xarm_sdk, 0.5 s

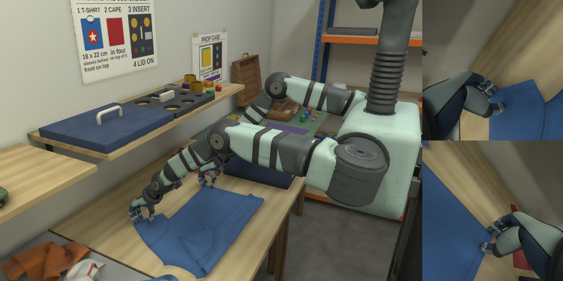R 615 -144 20, -1 0 -100, 100 1 -1, 26, tips 13 20 104, 18 59 105, 3 58 105, -11 59 102. L 687 155 20, 0 0 -100, -100 -2 0, 26, tips 12 -20 104, 18 -59 105, 3 -59 105, -11 -59 102. Base. Camera 38 841 693, 45 -80 -39, -87 -49 0
right.set_servo_cartesian([615.2, -144.3, 19.6, -179.6, -0.2, 90.6])
right.set_gripper_position(271)
right.move_thumb(12.7, 20.3, 104.5)
right.move_index(17.7, 58.7, 105.4)
right.move_middle(3.4, 58.5, 105.4)
right.move_ring(-10.6, 58.8, 102.4)
left.set_servo_cartesian([686.9, 155.0, 20.4, 179.8, 0.1, -89.1])
left.set_gripper_position(277)
left.move_thumb(12.4, -19.8, 104.1)
left.move_index(17.5, -58.6, 105.1)
left.move_middle(3.4, -58.7, 105.2)
left.move_ring(-10.5, -59.1, 102.4)
base.move(0.0, 0.0, 0.0)

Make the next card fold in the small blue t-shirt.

right.set_servo_cartesian([615.2, -144.7, 15.2, -179.6, -0.2, 90.6])
right.set_gripper_position(274)
right.move_thumb(12.8, 20.1, 104.5)
right.move_index(17.7, 58.8, 105.4)
right.move_middle(3.4, 58.6, 105.3)
right.move_ring(-10.5, 58.9, 102.3)
left.set_servo_cartesian([686.9, 154.3, 16.5, 179.9, 0.1, -89.1])
left.set_gripper_position(279)
left.move_thumb(12.5, -19.5, 104.1)
left.move_index(17.5, -58.7, 105.0)
left.move_ring(-10.5, -59.2, 102.4)
base.move(-0.2, 0.0, 0.0)
